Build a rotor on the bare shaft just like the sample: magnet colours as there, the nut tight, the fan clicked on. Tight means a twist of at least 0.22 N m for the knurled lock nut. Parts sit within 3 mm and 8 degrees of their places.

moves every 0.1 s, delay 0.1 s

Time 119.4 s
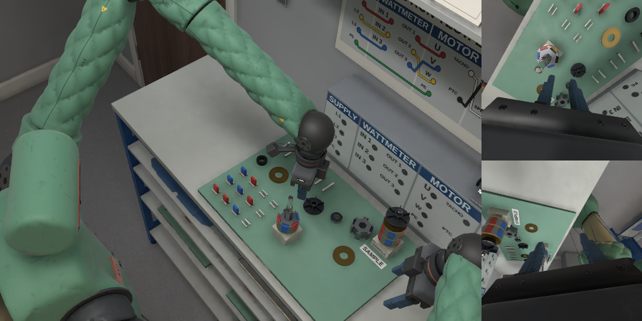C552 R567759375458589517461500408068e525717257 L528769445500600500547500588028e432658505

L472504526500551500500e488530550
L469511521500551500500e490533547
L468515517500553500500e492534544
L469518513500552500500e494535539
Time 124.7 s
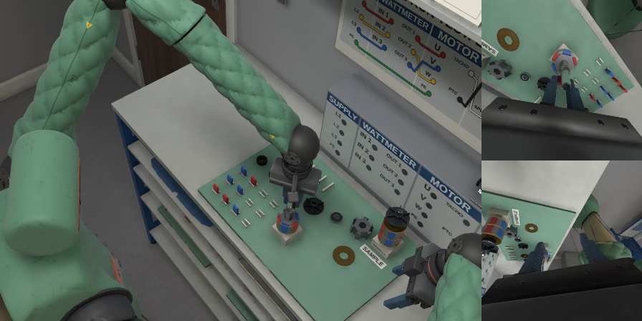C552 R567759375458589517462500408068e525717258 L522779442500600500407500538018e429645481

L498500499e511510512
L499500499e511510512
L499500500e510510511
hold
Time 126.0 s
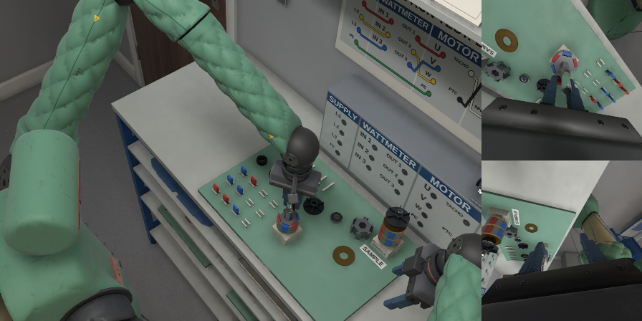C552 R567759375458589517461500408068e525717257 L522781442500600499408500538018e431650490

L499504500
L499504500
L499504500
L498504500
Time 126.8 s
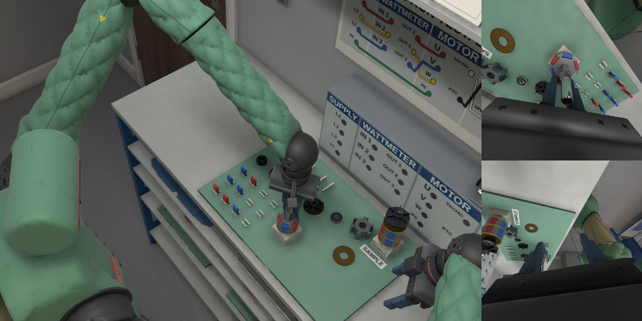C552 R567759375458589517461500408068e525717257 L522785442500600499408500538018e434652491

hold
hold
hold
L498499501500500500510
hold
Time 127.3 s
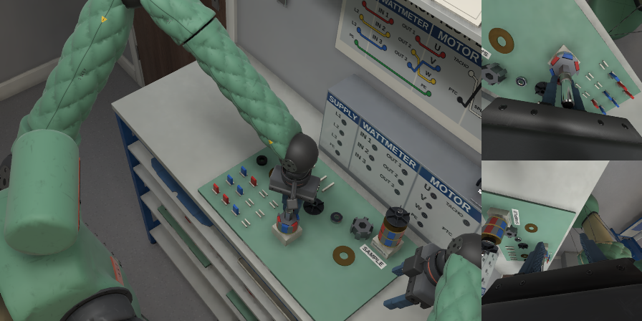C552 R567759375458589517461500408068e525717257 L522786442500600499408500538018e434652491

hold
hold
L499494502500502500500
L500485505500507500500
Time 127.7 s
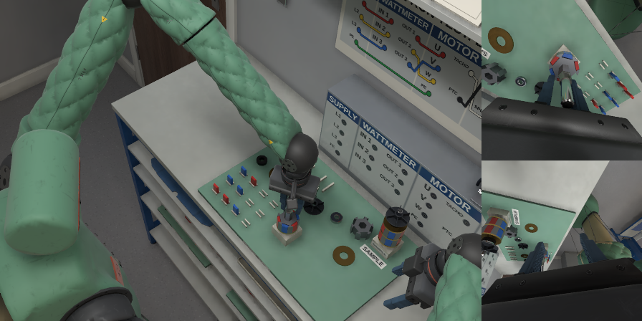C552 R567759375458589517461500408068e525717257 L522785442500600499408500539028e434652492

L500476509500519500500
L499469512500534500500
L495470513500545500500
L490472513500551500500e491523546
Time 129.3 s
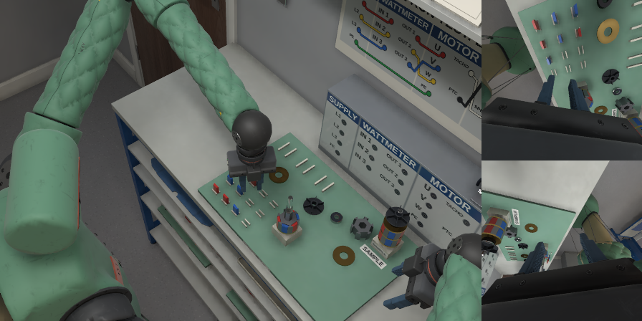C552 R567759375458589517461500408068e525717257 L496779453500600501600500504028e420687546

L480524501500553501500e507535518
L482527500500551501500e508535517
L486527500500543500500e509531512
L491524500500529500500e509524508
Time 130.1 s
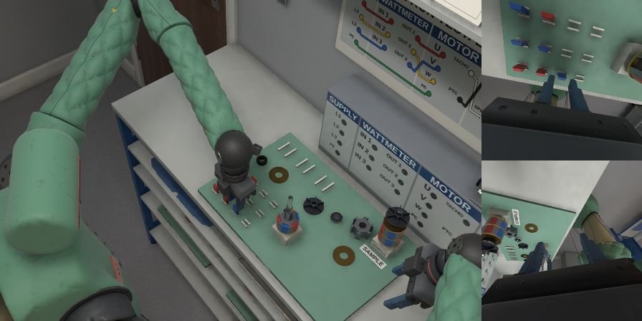C552 R567759375458589517461500408068e525717257 L487796453500600500560500420028e422707556

hold
hold
L499506501
L499513500
L499513500
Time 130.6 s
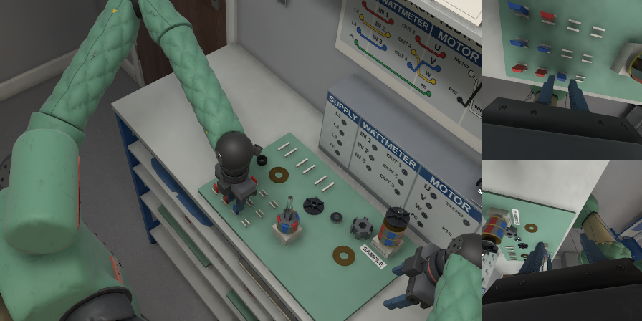C552 R567759375458589517461500408068e525717257 L487797453500600500560500420028e423707556

L499508500
L499503500
hold
hold
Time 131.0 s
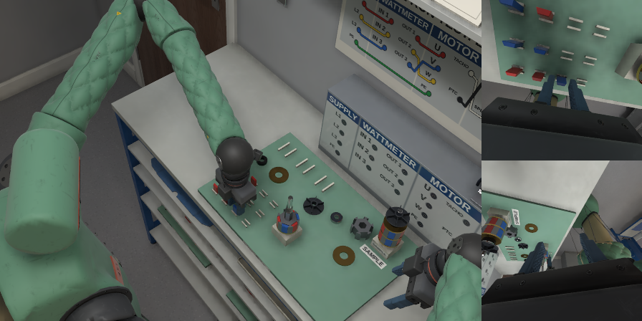C552 R567759375458589517461500408068e525717257 L487801453500600500560500420028e425710556

hold
L498499501500500500488
hold
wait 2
L499493500500501500500
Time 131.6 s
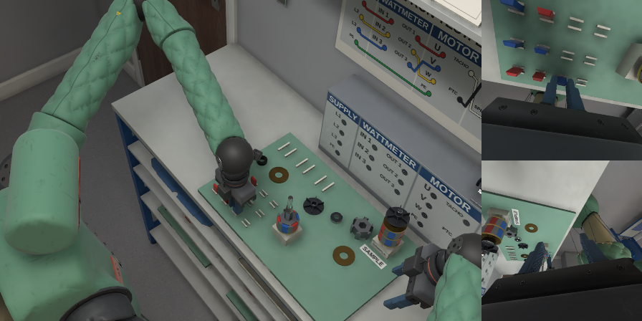C552 R567759375458589517461500408068e525717257 L487801453500600500560500420018e424710556

L500484500500504500500e499495499
L504473498500514500500e500493497
L511465495500529500500e504496497
L519464493500542500500e512501494
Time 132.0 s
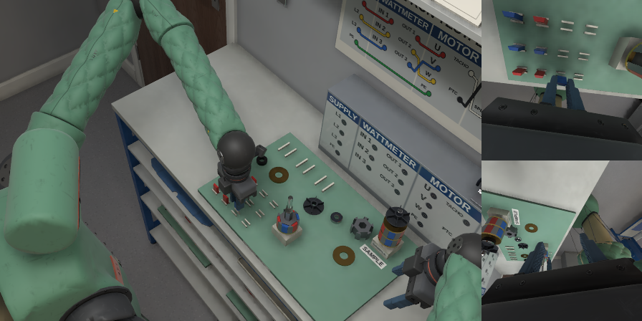C552 R567759375458589517461500408068e525717257 L489791452500600500542500409018e424707555

L525467491500549500500e519506492
L529474489500552500500e526510490
L533477488500554500500e530513489
L534482487500551500500e533515486
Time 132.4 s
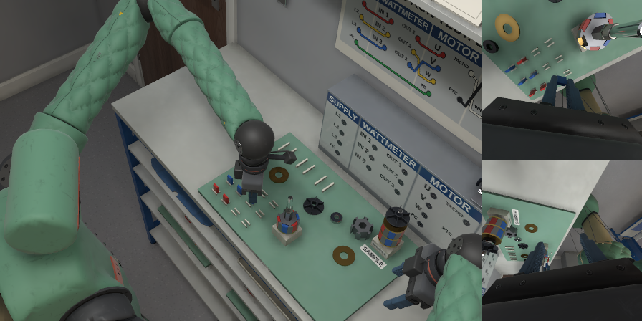C552 R567759375458589517462500408068e525717257 L502780448500600500470500405018e432709552

L535486486500548500500e534516485
L531494486500538499500e532516485
L523502489500526499500e525513488
L511507493500514499500
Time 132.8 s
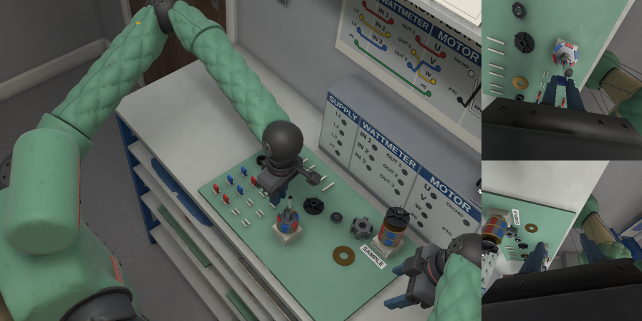C552 R567759375458589517462500408068e525717257 L514777442500600500426500433018e442713547

L503505497
L499502500
L499501501
L499501500
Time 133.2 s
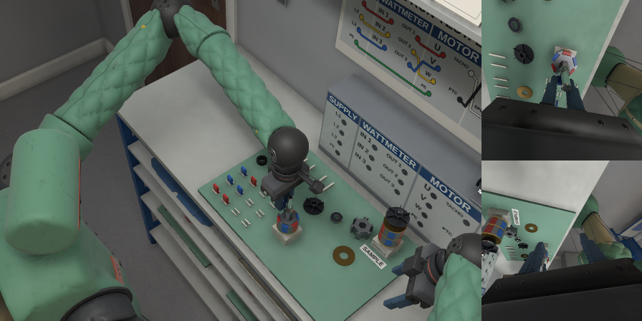C552 R567759375458589517462500408068e525717257 L516779441500600500421500439018e445715545

hold
hold
L498499501
L498499501
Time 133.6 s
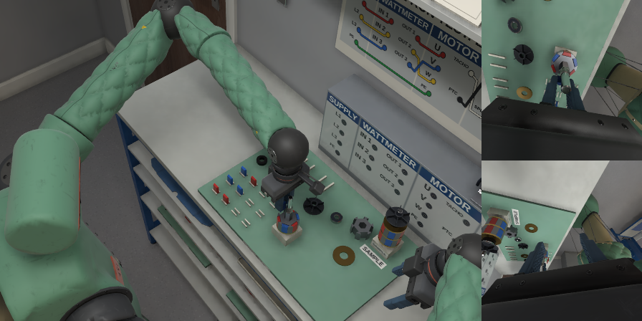C552 R567759375458589517461500408068e525717257 L516780441500600500421500439018e445715545

hold
hold
L499499500
L499500500500501500500
L499501500
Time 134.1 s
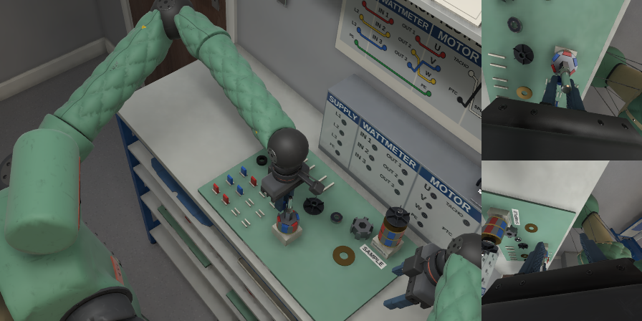C552 R567759375458589517461500408068e525717257 L516780441500600500421500439018e445716545

L499501501
L499502501
L498503500
L498504500
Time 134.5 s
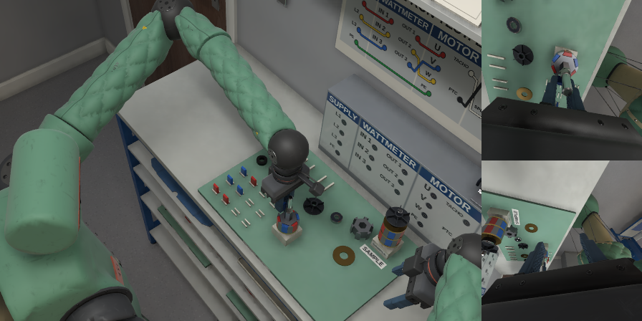C552 R567759375458589517461500408068e525717257 L516782441500600500421500439018e445717545

L498504500
L499504500
L499504500
L499504500
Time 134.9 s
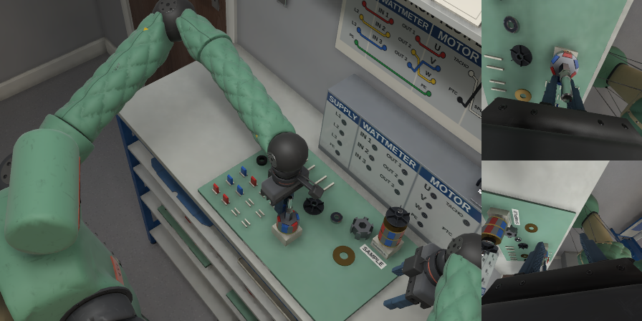C552 R567759375458589517461500408068e525717257 L516784441500600500421500439018e446718546

L498504500
L498503500
hold
hold
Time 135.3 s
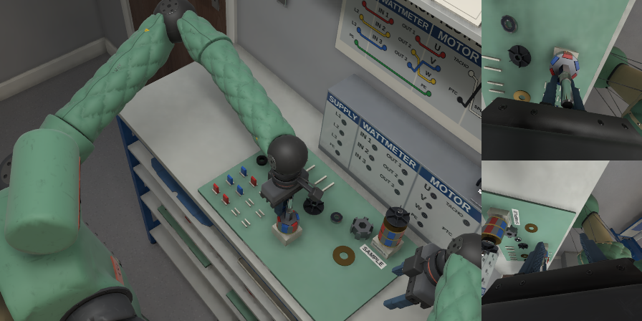C552 R567759375458589517461500408068e525717257 L516786441500600500421500439018e446719546

hold
L499499501500500500540
L499499501500500500540
L499498500500500500540
L498498500500500500527
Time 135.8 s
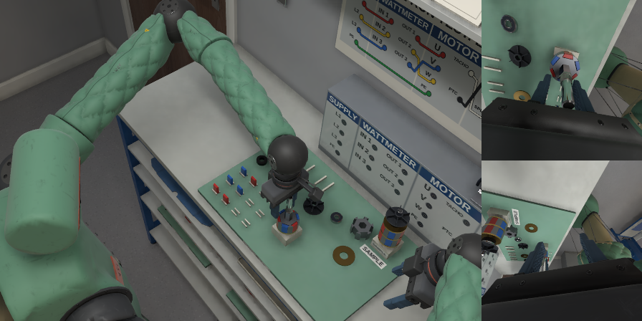C552 R567759375458589517461500408068e525717257 L516786441500600500421500439060e446719546

hold
hold
L498494502500498500500
L496485505501494500500
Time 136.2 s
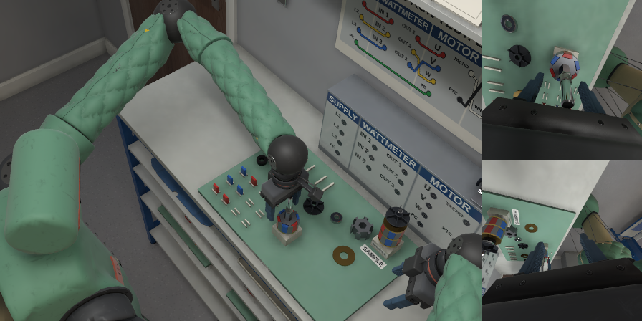C552 R567759375458589517461500408068e525717257 L516786441500600500421500439068e446719546

L494478514502483502500
L493476524504468505500e488481501
L495482532504456507500e487481501
L498491536504450509500e488487503
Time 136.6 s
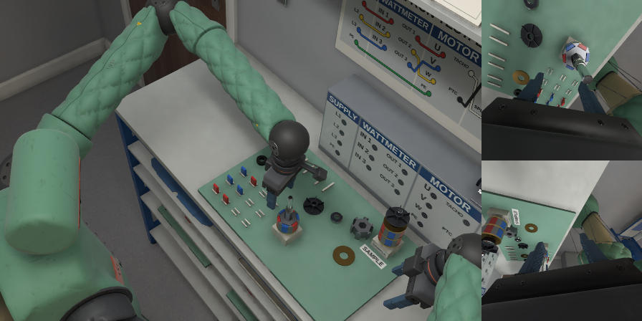C552 R567759375458589517461500408068e525717257 L515778448495600503445500416068e442713547

L500499537502447510500e488495506
L500505536501446511500e488501508
L501509534499447511500e487506511
L501511532497447510500e483510515
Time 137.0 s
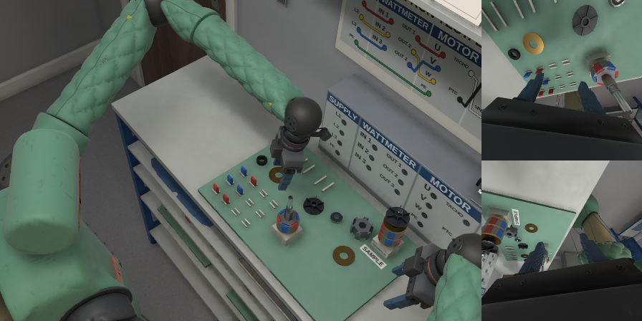C552 R567760375458589517461500408068e525717257 L515779463479598495520500402068e434709550

L501514530495447508500e478514519
L501519530493446508500e473518522
L501524528491447506500e470520523
L501529525491449504500e468522523
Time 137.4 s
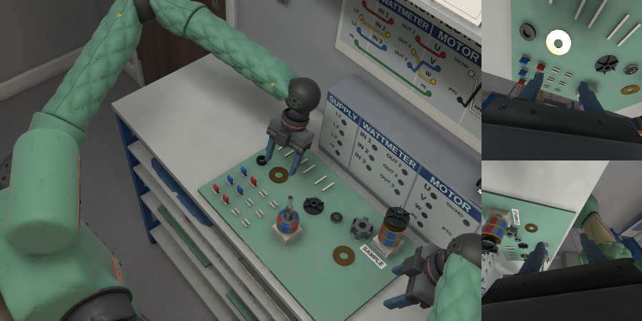C552 R567759375458589517461500408068e525717257 L517786476480593470583500444068e424713558

L501529518493459502500e475520518
L500527509495472501500e486517511
L499517502497486500500e496511505
L499507501
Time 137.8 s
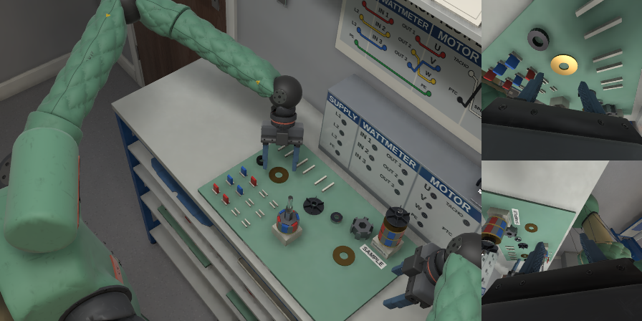C552 R567759375458589517461500408068e525718257 L517798482497589455600500494068e411720567

L499501500500499499500
hold
L498498501500500500500
L498502501
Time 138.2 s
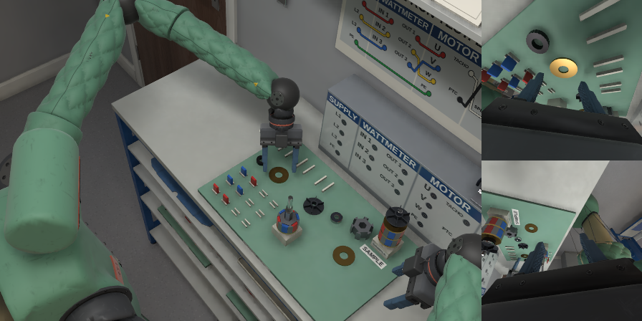C552 R567759375458589517462500408068e525717257 L517799482498589455600500495068e410721567

L499510500
L499514499
L499511499
L499506500
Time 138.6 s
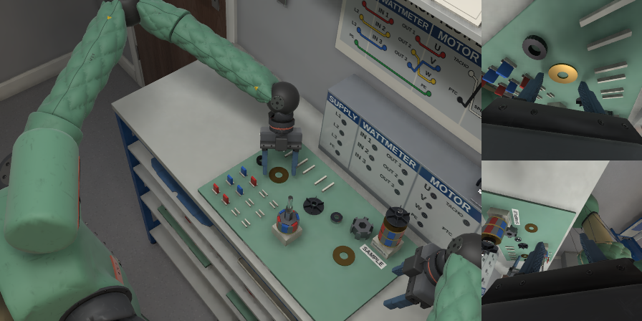C552 R567759375458589517462500408068e525717257 L517804482498589455600500495068e411723567

L498503500
L498502500
hold
hold
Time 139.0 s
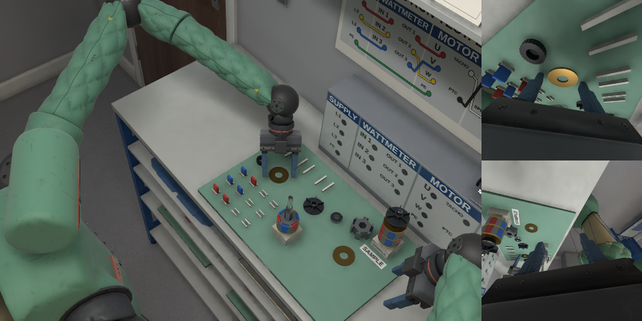C552 R567759375458589517461500408068e525717257 L517805482498589455600500495068e411724568

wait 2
L499499501500500500460
L499499501500500500460
L499499500500500500460
L499499500500500500460
L498499500500500500490
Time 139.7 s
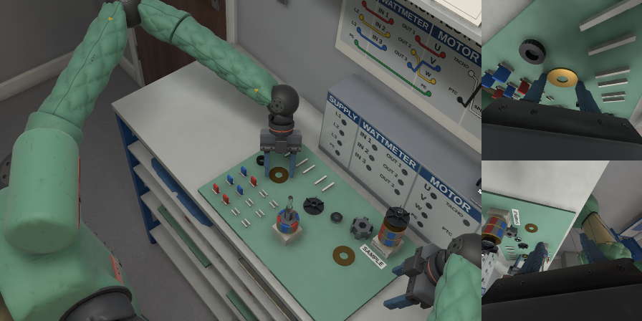C552 R567759375458589517461500408068e525717257 L517805482498589455600500495054e411724568

L498499500500500500490
L498493500500500500490
L499483500e502495498
L500468496500498499500e500487496
L500452488500496500500e501479493
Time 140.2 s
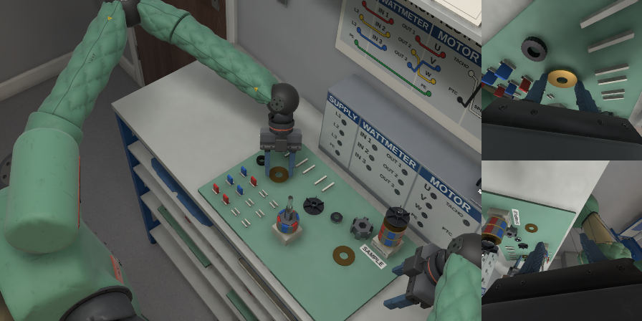C552 R567759375458589517461500408068e525717257 L517801482498589455600500496053e410721567

L500444478500495500500e504473489
L501444469500494500500e509471486
L502447461500493500500e513470483
L502453456499493500500e516470480
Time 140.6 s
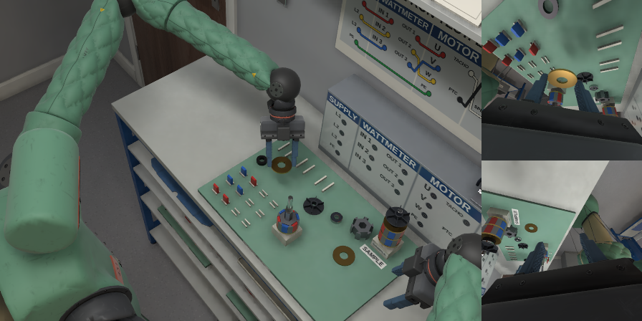C552 R567759375458589517461500408068e525717257 L518779472502589455600500504053e411707562

L502457452499493500500
L502460447500492500500
L503468447500493500500
L503478448500494500500e527476472
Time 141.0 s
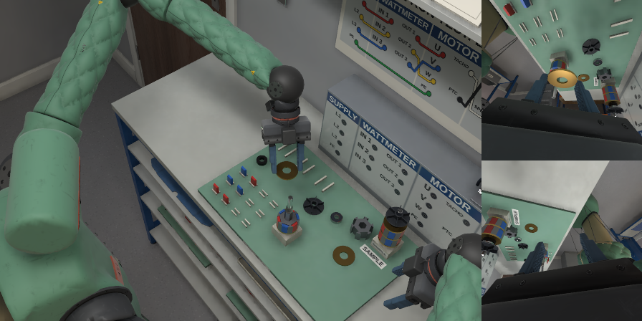C552 R567759375458589517462500408068e525717257 L519762451506589456599500515053e418694551

L502490458499496500500e524483476
L500502473
L499508489499499499500
L498507497
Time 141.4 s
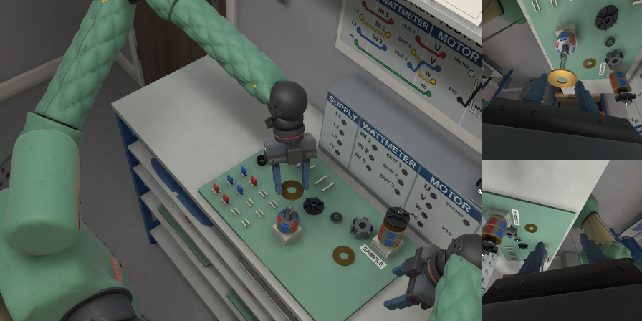C552 R567760375458589517462500408068e525717257 L520760435508589456598500519053e424688544

L498503500
L499501500
L499500500
L499500500
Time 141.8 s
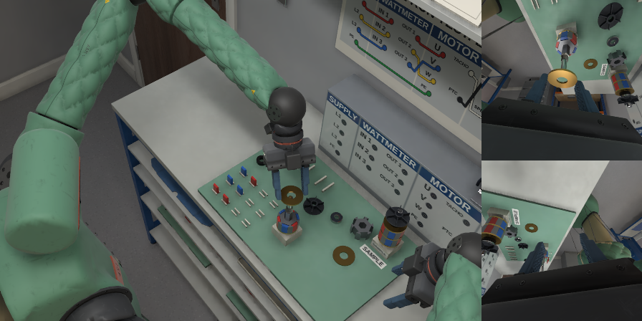C552 R567759375458589517462500408068e525717257 L520762435509589455598500520053e424689544

hold
hold
hold
L497501502
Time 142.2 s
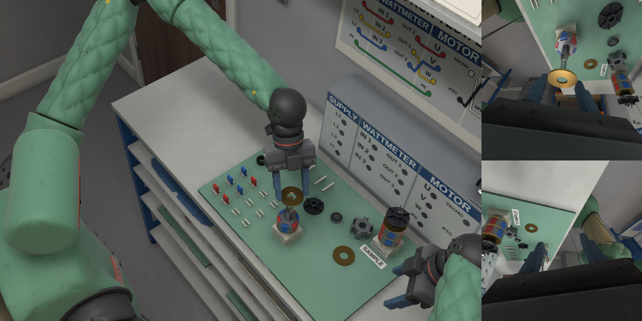C552 R567759375458589517461500408068e525717257 L520762435509589455598500520053e424689544

L497505503
L497517503
L498527502
L499527501e514510499
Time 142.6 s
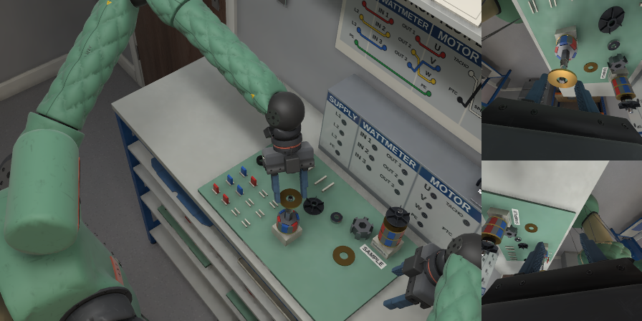C552 R567759375458589517461500408068e525717257 L520767436509589455598500520053e424690545

L499520500e512507498
L498512500501500500500e510506498
L498507500
L498503500
